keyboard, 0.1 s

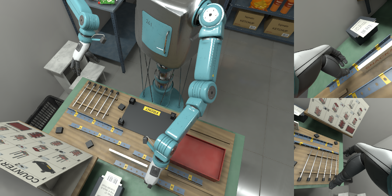R -303 688 589, 10 99 -1, -77 7 -64, 96, tips 15 -12 123, 21 106 124, 4 106 125. L 14 851 103, 2 100 7, 38 -7 92, 16, tips 15 -31 125, 24 -62 125, 7 -62 125. Base. Camera 1785, -1 86 51, 100 1 0

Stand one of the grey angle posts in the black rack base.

L> a2 f7 s3 k1 x1
